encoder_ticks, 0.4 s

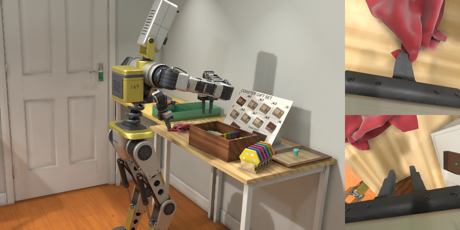R joints 76 16 -80 90 76 -97 -1, 439 -16 141, 0 0 -100, 96 -28 0, 32. L joints 50 49 -98 137 23 -85 92, 283 143 16, 35 -2 -94, -4 -100 1, 0. Torso joints 434. Base. Camera -922 -1793 686, 52 82 -25, 85 -53 4
2914,2225,1143,3074,2917,947,2032,32,2620,2603,929,3611,2315,1078,3100,0,434,0,0,2048

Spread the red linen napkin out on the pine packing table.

2915,2224,1143,3074,2917,947,2032,32,2632,2610,932,3616,2341,1083,3076,0,434,0,0,2048
